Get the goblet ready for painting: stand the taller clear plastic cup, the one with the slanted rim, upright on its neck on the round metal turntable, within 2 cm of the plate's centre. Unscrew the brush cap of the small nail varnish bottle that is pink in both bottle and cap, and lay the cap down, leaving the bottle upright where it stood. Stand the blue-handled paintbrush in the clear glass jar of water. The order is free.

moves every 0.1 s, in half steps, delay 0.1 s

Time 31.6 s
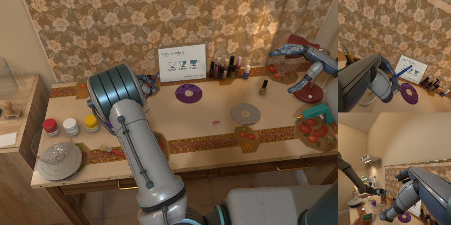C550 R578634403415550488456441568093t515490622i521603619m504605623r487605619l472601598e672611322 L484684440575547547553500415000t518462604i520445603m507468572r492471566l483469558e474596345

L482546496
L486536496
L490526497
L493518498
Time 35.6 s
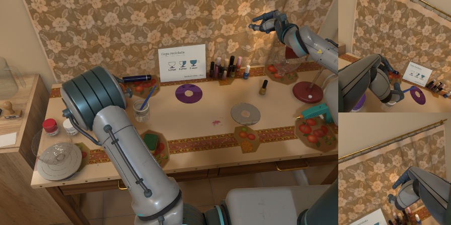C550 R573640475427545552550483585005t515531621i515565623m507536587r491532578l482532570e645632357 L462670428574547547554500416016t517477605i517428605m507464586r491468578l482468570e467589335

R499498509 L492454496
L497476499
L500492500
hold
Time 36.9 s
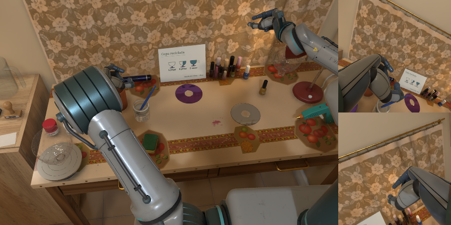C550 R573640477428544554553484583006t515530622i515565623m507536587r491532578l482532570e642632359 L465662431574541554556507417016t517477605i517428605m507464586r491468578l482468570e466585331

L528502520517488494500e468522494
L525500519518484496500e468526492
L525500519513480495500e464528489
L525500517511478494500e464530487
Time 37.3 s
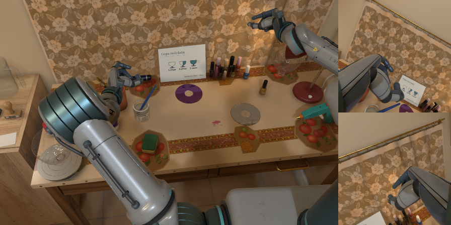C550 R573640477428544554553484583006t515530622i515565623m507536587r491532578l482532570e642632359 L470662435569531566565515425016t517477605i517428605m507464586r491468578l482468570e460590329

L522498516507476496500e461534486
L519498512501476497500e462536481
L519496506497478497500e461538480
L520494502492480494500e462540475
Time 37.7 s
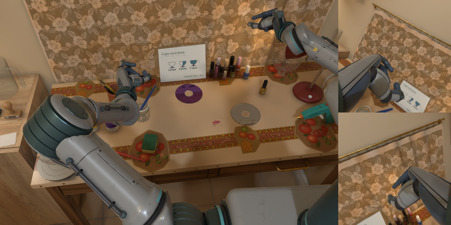C550 R573640477428544554553484583006t515530622i515565623m507536587r491532578l482532570e642632359 L475661439557526578577515438016t517477605i517428605m507464586r491468578l482468570e452597326

L521492499487482494500e463540473
L523490494484488495500e465542472
L523484488482492496500e466542467
L526478483481498494500e469544466
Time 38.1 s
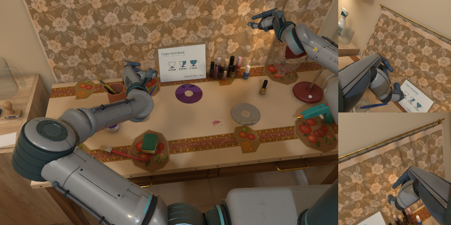C550 R573639477428544554553484583006t515530622i515565623m507536587r491532578l482532570e642631359 L479659439549532581584505447016t517477605i517428605m507464586r491468578l482468570e444606321

L526474478481506494500e472542463
L528466476484512495500e474540460
L526458472488514496500e479538463
L524452466490518497500e479538458
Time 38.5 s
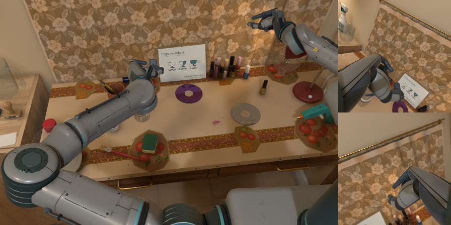C550 R573639477428544554553484583006t515530622i515565623m507536587r491532578l482532570e642632359 L485653433554540574582494443016t517477605i517428605m507464586r491468578l482468570e437615313

L522448465495522498500e484536461
L519446464497522499500e487532462
L517444463502522499500e489530462
L514446461504522499500e492526465
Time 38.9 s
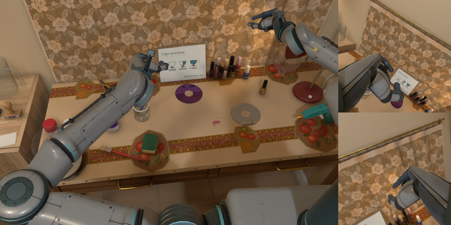C550 R573639477428544554553484583006t515530622i515565623m507536587r491532578l482532570e642632359 L490641425565541564573491432016t517477605i517428605m507464586r491468578l482468570e434623304

L510448463506520500500e493526467
L507452466507518502500
L505458471507516502500
L504464473507514502500
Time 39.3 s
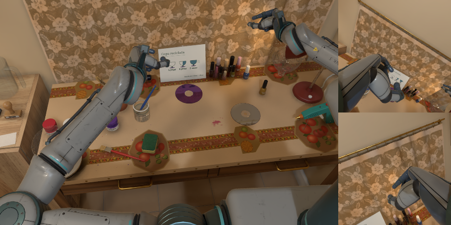C550 R573639477428544554553484583006t515530622i515565623m507536587r491532578l482532570e642632359 L493630417573539556562495422016t517477605i517428605m507464586r491468578l482468570e432628296

L503472478507510502500
L500478483505506502500
L501486489504504501500
hold
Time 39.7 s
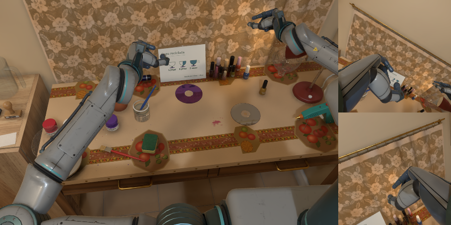C550 R573639477428544554553484583006t515530622i515565623m507536587r491532578l482532570e642632359 L493624412576538553557500418016t517477605i517428605m507464586r491468578l482468570e432631293

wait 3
Li499500501
Lt501503504i499495506
Lt503513512i498484513
Lt500524516i499475512
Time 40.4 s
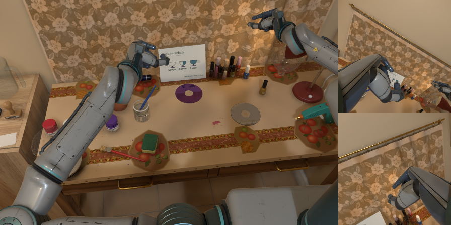C550 R573639477428544554553484583006t515530622i515565623m507536587r491532578l482532570e642632359 L493624412576537553557500418017t517478606i517426607m507464586r491468578l482468570e432632292

Lt497528512i500476506
Lt498519505
Lt500510501i500494499
hold
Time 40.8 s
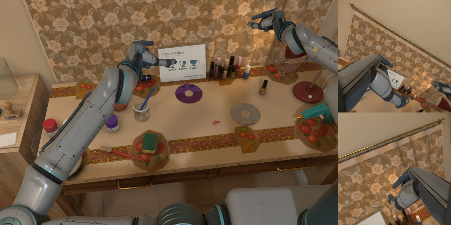C550 R573639477428544554553484583006t515530622i515565623m507536587r491532578l482532570e642632359 L493624412576537553557500418060t516506622i516398619m507464586r491468578l482468570e432632292

Lt498502500
hold
R500506500e500506500 L500506500e500506500
R500516500e500516500 L500516500e500516500
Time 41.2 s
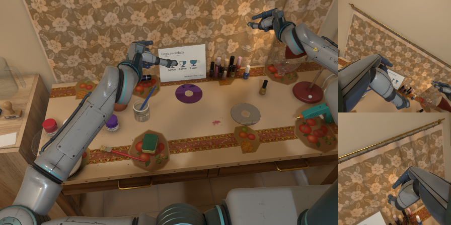C550 R573640477428544554553484583006t515530622i515565623m507536587r491532578l482532570e642632359 L493624412576537553557500418065t515510622i515397618m507464586r491468578l482468570e432631292

R500526500e500526500 L500526500e500526500
R500536500e500534500 L501536502e500534500
R500544500e500540500 L500544500e500540500
R500550500e500544500 L500552500e499544498
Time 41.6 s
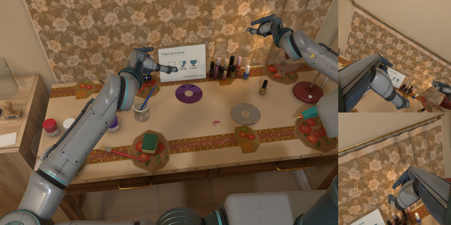C550 R573646477428544554553484583006t515530622i515565623m507536587r491532578l482532570e642637359 L493631412576537553557500418065t515510622i515397618m507464586r491468578l482468570e432637292

R500548500e500544500 L500548500e499542498
R500540500e500540500 L500538500e500540500
R500538500e498540501 L500538500e500540500
R500540500e498540501 L500538500e500540500
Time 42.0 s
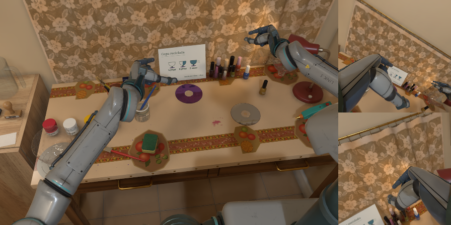C550 R573656477428544554553484583006t515530622i515565623m507536587r491532578l482532570e642646359 L493640412576537553557500418065t515510622i515397618m507464586r491468578l482468570e432646292

R500540500e498540501 L500540500e500540500
R500538500e500538500 L500538500e500538500
R500538500e500538500 L500536500e500538500
R500540500e500540500 L500540500e500540500
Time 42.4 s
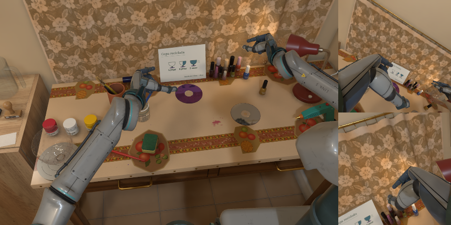C550 R573665477428544554553484583006t515530622i515565623m507536587r491532578l482532570e642655359 L493649412576537553557500418065t515510622i515397618m507464586r491468578l482468570e432655292

R500540500e500540500 L500540500e500540500
R500538500e500538500 L500538500e500538500
R500536500e500536500 L500536500e500536500
R500536500e500536500 L500536500e500536500
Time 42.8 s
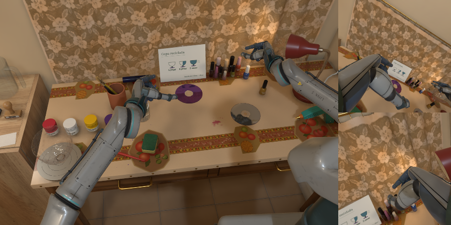C550 R573673477428544554553484583006t515530622i515565623m507536587r491532578l482532570e642663359 L493658412576537553557500418065t515510622i515397618m507464586r491468578l482468570e432663292

R500536500e500536500 L500536500e500536500
R500538500e500538500 L500538500e500538500
R500538500e500538500 L500538500e500538500
R500538500e500538500 L500538500e500538500
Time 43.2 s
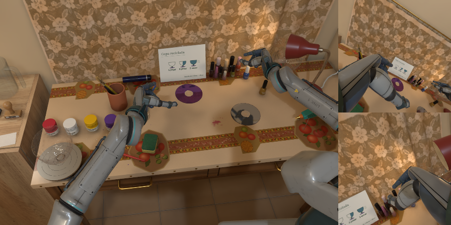C550 R573682477428544554553484583006t515530622i515565623m507536587r491532578l482532570e642672359 L493666412576537553557500418065t515510622i515397618m507464586r491468578l482468570e432671292

R500536500e500536500 L500536500e500536500
R500534500e500534500 L500534500e501536502
R500538500e500538500 L500538500e500538500
R500538500e500540500 L500538500e500538500
